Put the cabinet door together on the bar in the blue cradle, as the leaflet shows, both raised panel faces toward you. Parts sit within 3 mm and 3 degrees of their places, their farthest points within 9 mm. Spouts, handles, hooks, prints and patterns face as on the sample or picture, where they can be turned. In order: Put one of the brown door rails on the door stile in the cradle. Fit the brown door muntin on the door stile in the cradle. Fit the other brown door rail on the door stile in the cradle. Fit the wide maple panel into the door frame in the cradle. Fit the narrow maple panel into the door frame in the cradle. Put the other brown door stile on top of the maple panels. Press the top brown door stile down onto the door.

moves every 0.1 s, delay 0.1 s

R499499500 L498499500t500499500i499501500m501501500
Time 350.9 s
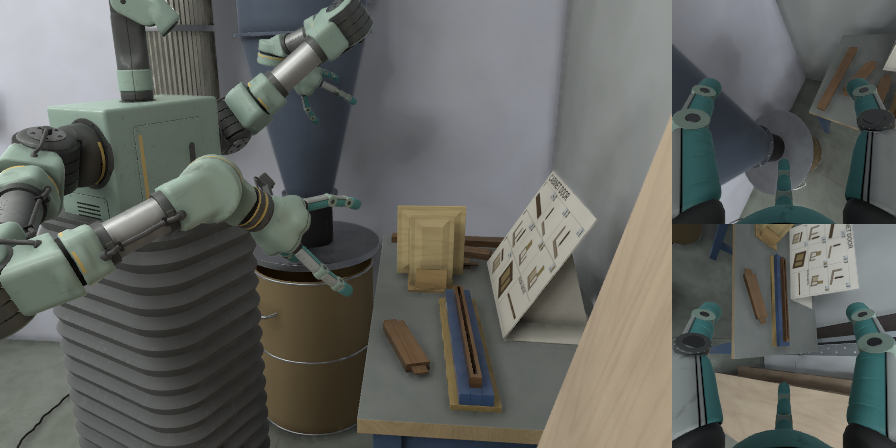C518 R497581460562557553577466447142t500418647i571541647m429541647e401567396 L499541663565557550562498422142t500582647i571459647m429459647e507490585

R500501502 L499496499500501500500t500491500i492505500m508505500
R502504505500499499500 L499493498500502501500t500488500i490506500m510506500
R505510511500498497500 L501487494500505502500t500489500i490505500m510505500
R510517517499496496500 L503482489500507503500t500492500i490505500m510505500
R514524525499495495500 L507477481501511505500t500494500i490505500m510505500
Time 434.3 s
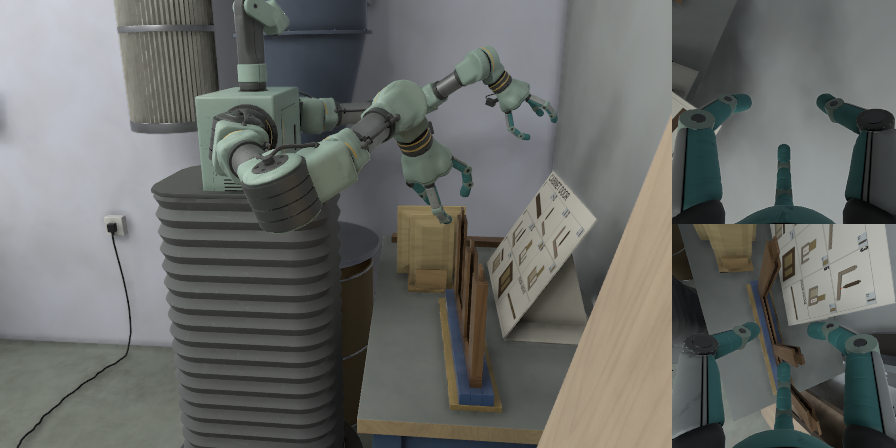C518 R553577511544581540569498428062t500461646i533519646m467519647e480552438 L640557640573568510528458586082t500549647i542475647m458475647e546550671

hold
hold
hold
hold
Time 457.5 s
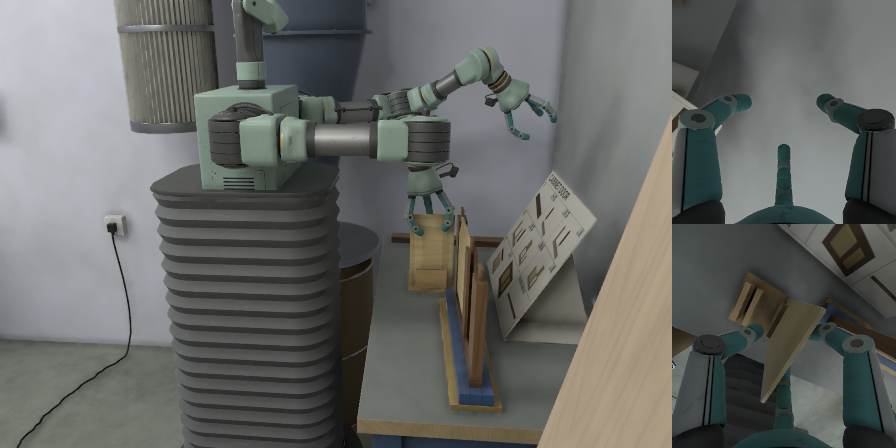C518 R558612582520598498488501401048t500468648i528516646m472516646e541547514 L640557639573568510528458586082t500549647i542475647m458475647e546549671

Rt500510499
Rt500510499i499499501
Rt500510499m502499501
Rt500510498
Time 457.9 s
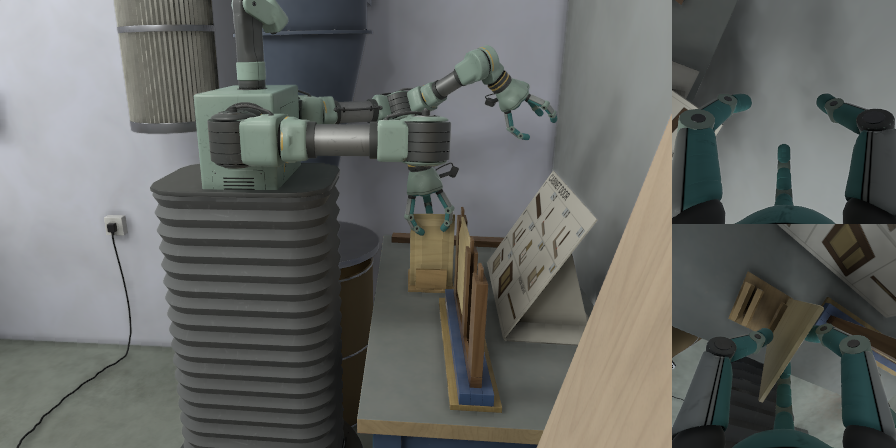C518 R558612582520598498488501401039t500480647i527516647m473515646e541547513 L640557639573568510528458586082t500549647i542475647m458475647e546549671

Rt500511497m503498501
Rt500511496m502498500
Rt500511496m501498499
Rt500510496m499499498
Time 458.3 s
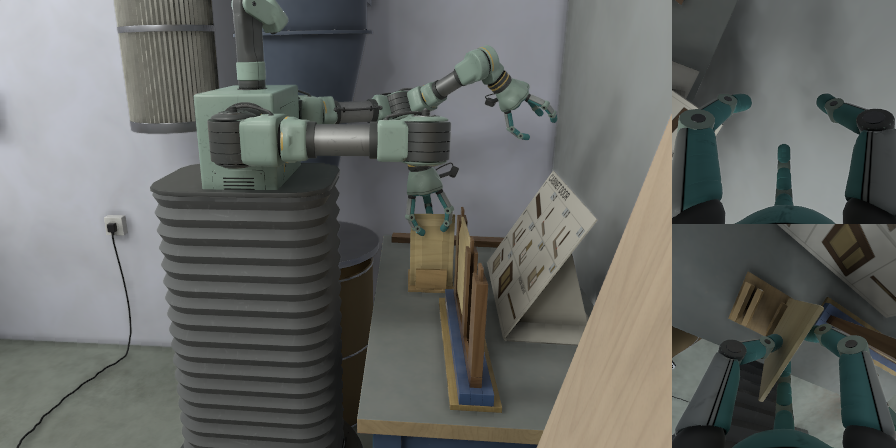C518 R558612582520598498488501401030t500491645i526516647m475515648e541547513 L640557639573568510528458586082t500549647i542475647m458475647e546549671

Rt500509497i499498499m497499499
R499498499t500509496i499495498m496497498
R499494499t500510496i500493498m497494498
R499489499i500491498m498492499e499500499
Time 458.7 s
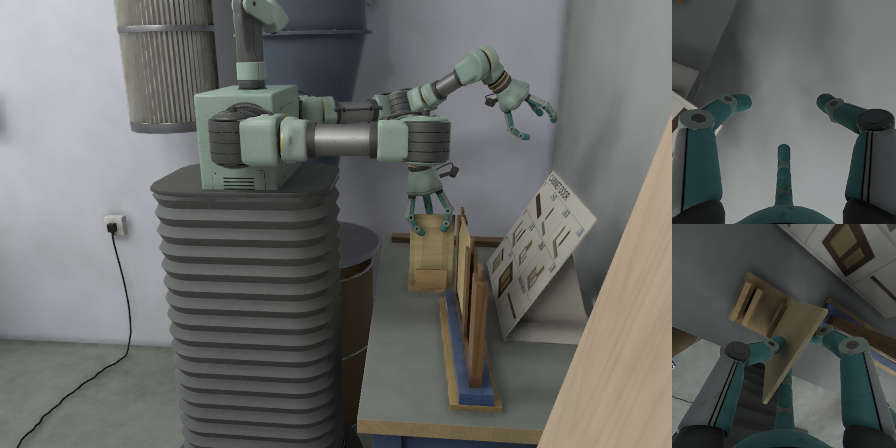C518 R558612582520598498488501401031t500495644i526518647m472518646e541547514 L640557639573568510528458586082t500549647i542475647m458475647e546549671

R499479499i498490498m501490499e500492499 Le501500498
R498471499
R498464499
R498464499
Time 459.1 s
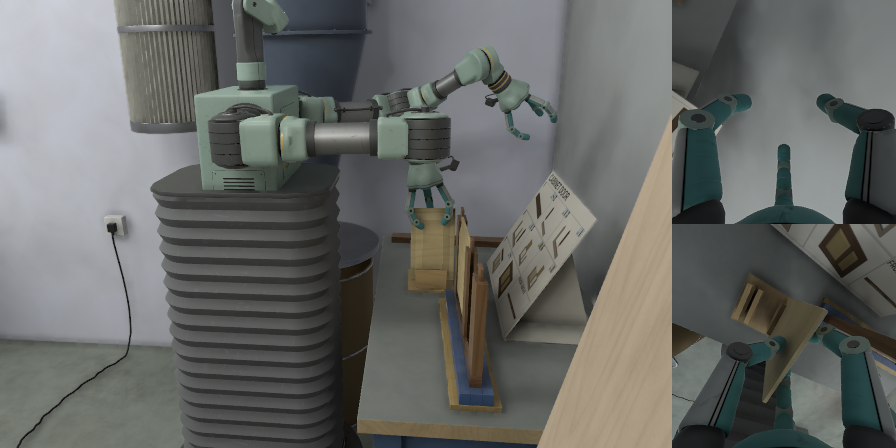C518 R558605582520598498488501401031t500495645i526517646m471516646e540542513 L640557639573568510528458586082t500549647i542475647m458475647e546549671

R499471499
R499480499
R499489499
hold
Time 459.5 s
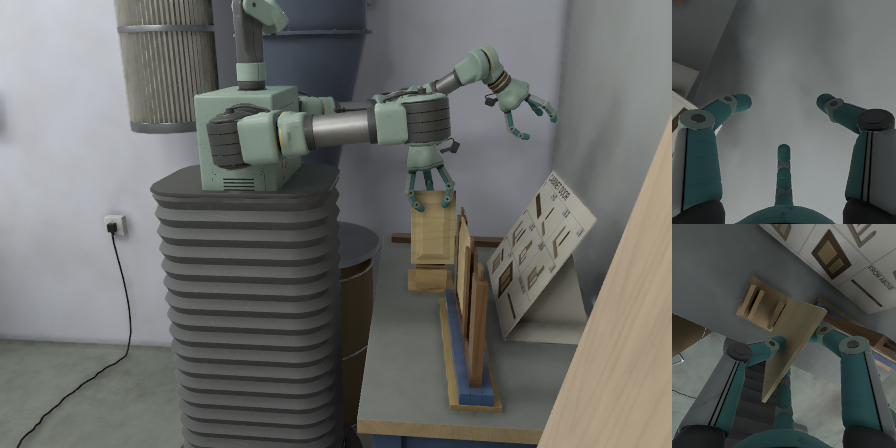C518 R558596582520598498488501401031t500495645i526517646m471516647e540536513 L640557639573568510528458586082t500549647i542475647m458475647e546549671

hold
hold
hold
R497496496500502500500
R494492492499504500500
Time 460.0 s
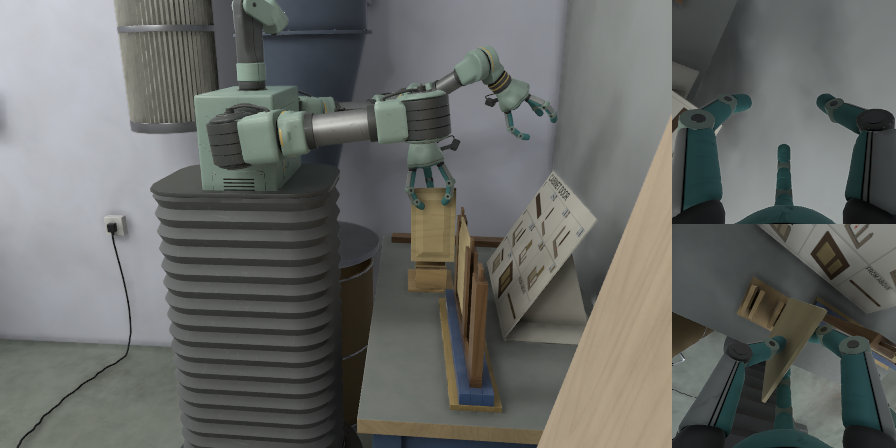C518 R558595582520598498488501401031t500495645i526517646m471516647e540536513 L640557639573568510528458586082t500549647i542475647m458475647e546549671

R490485486498508500500
R486480480497511500500
R484473472496516500500
R482469466495520500500
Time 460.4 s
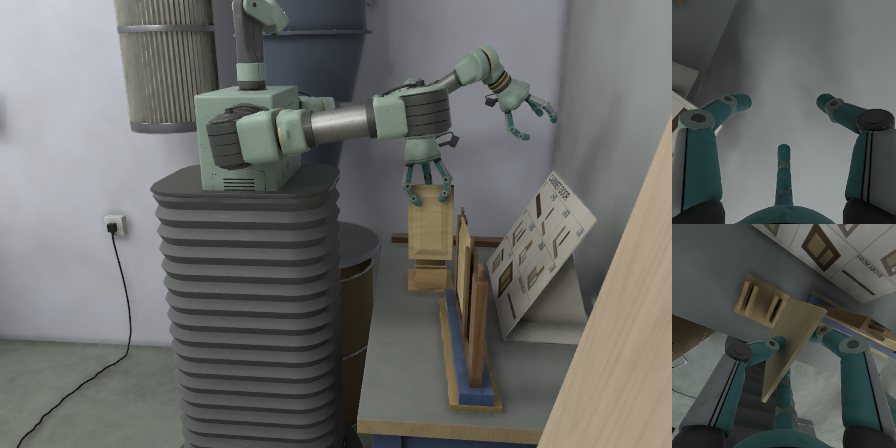C518 R555590577520598494477498403031t500495645i526517646m471516647e539530510 L640557639573568510528458586082t500549647i542475647m458475647e546549671

R483466460495522500500
R484466457495523500500
R487466453496523500500e488478471
R490467451497524499500e486480467
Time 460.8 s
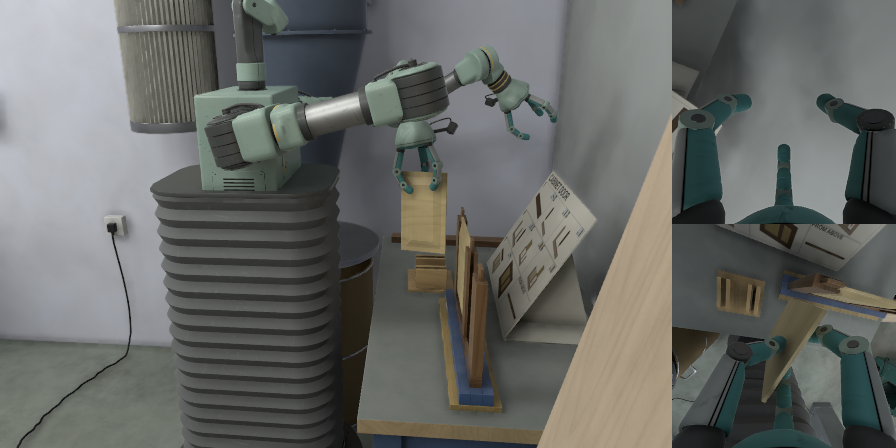C518 R550580565517597484455494411031t500495645i526517646m471516647e536523504 L640557639573568510528458586082t500549647i542475647m458475647e546549671

R494468449498524499500e484483463
R498468448498524498500
R503468447499523498500
R506467447499523498500
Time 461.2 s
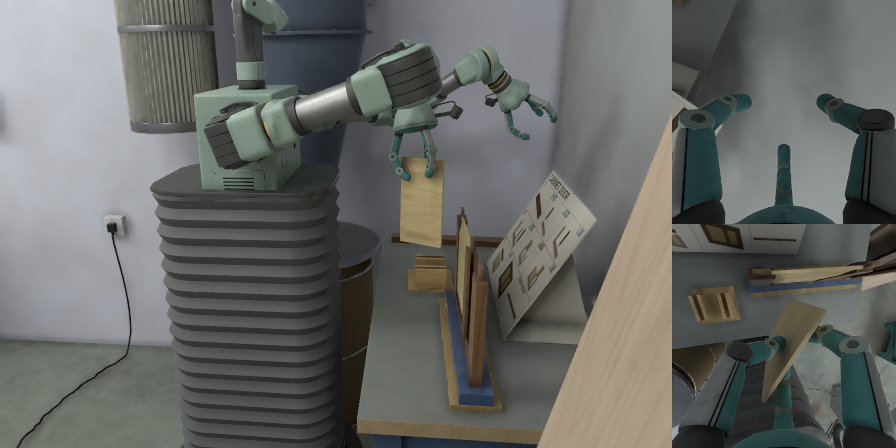C518 R547569547513597477431492428031t500495645i526517646m471516647e529516491 L640557639573568510528458586082t500549647i542475647m458475647e546549671

R510468447500524497500
R513467448501524497500
R515468448501524496500
R517469448502523497500
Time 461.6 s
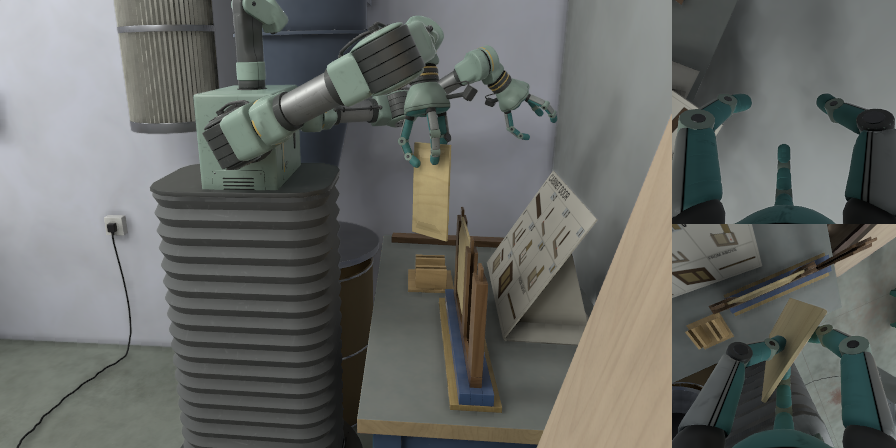C518 R550556526508596474411495454031t500495645i526517646m471516647e516507475 L640557639573568510528458586082t500549647i542475647m458475647e546549671

R517472447502523497500
R518474445503523497500
R517478443503523497500
R517482443503522498500
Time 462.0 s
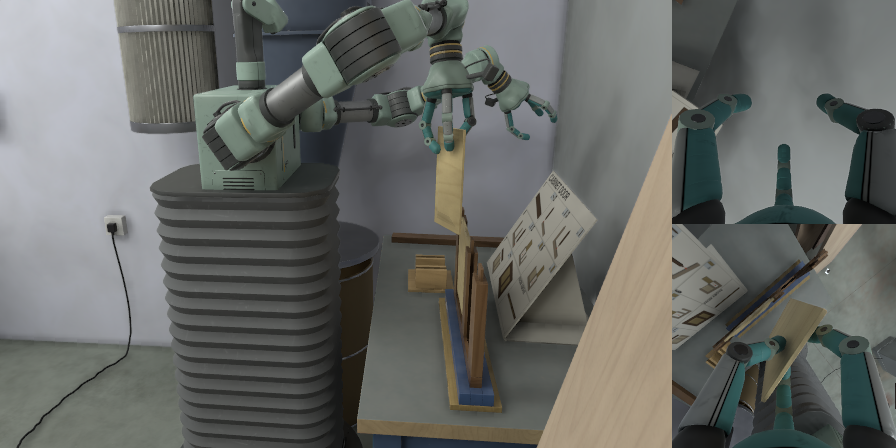C518 R556547506504597476402499482031t500495645i526517646m471516647e507503467 L640557639573568510528458586082t500549647i542475647m458475647e546549671

R515489447503520498500
R512496454503517499500
R509503466503513499500
R506506476502509499500e502513493
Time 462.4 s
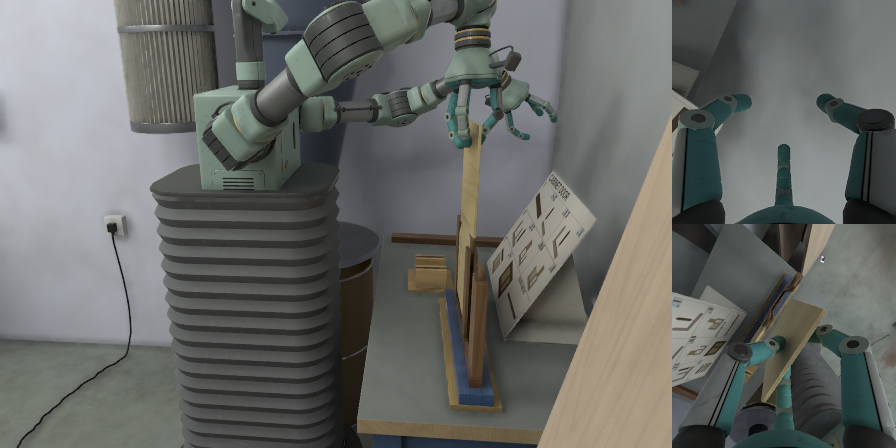C518 R560544488500598480400501506031t500495645i526517646m471516647e502504462 L640557639573568510528458586082t500549647i542475647m458475647e546549671

R503508487501505499500
R500507495
R499504499
hold
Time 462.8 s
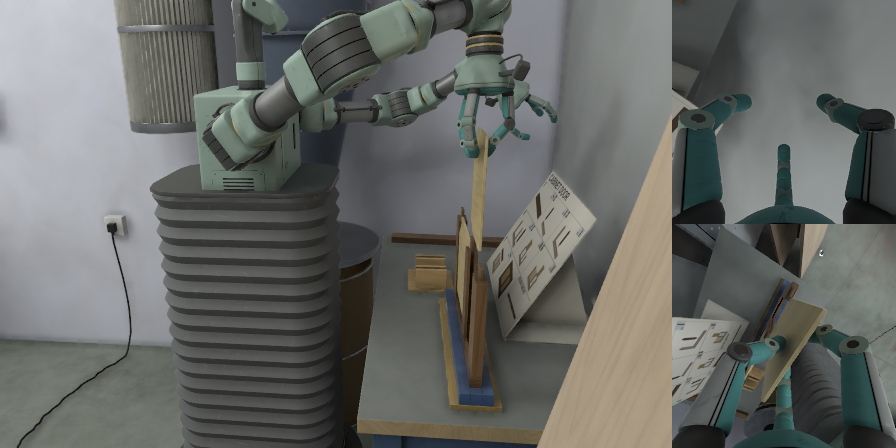C518 R562547483500598481401502512031t500495645i526517646m471516647e502507460 L640557639573568510528458586082t500549647i542475647m458475647e546549671

hold
R498499501
hold
hold
hold
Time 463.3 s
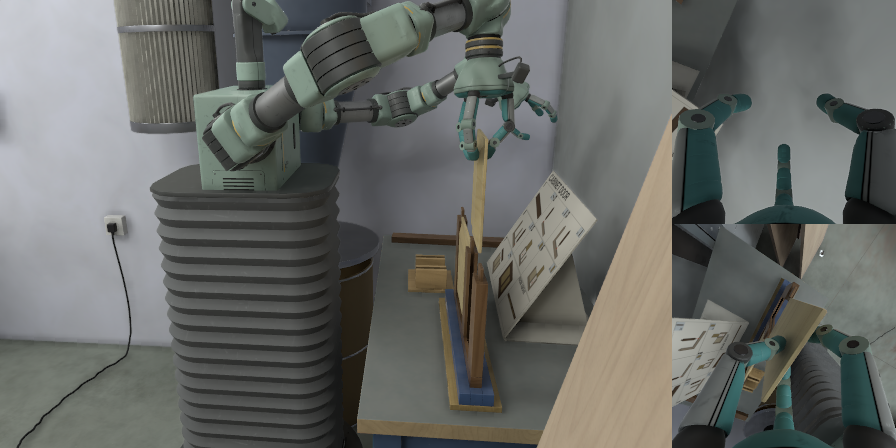C518 R562547483500598481401502512031t500495645i526517646m471516647e502507460 L640557639573568510528458586082t500549647i542475647m458475647e546549671

hold
hold
R499498501
R499498502
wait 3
R498502500
R498505500
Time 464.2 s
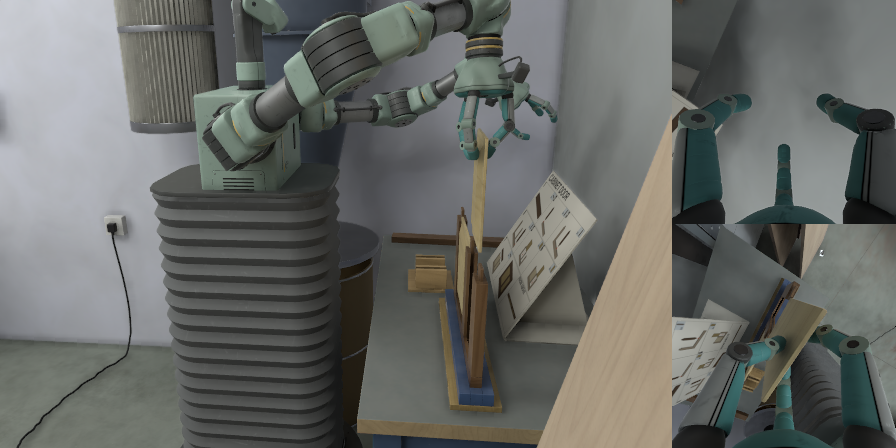C518 R562547483500598481401502512031t500495645i526517646m471516647e502507460 L640557639573568510528458586082t500549647i542475647m458475647e546549671

R498510500
R498512500
R499514500
R499515500
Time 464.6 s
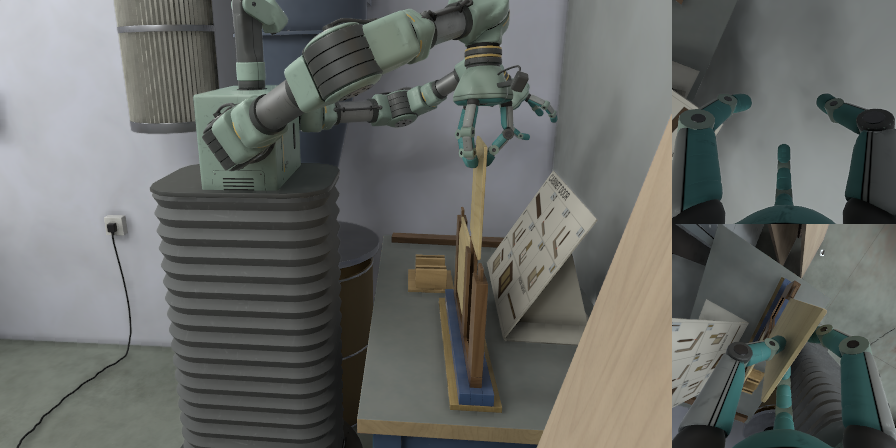C518 R562552483500598481401502512031t500495645i526517646m471516647e502510459 L640557639573568510528458586082t500549647i542475647m458475647e546549671

R499514500500499500500
R498513501
R498512501
R498511501
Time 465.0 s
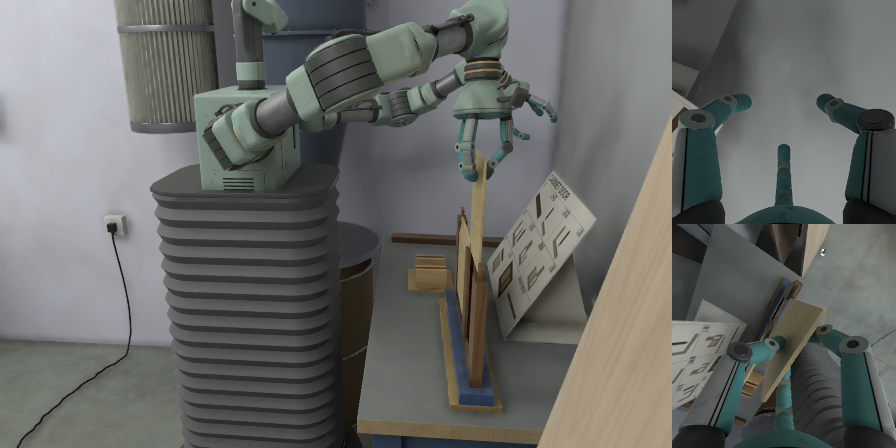C518 R562557483500598481401502511031t500495645i526517646m471516647e503513458 L640557639573568510528458586082t500549647i542475647m458475647e546549671

R499509500
R499506500
R499503500
hold
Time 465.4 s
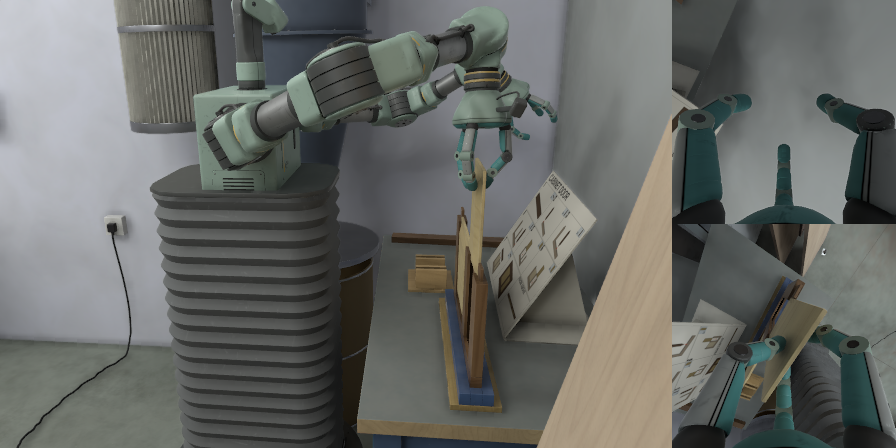C518 R562560483500598481401502511031t500495645i526517646m471516647e503516457 L640557639573568510528458586082t500549647i542475647m458475647e546549671

hold
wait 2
R499503500
R499509500
R498519500
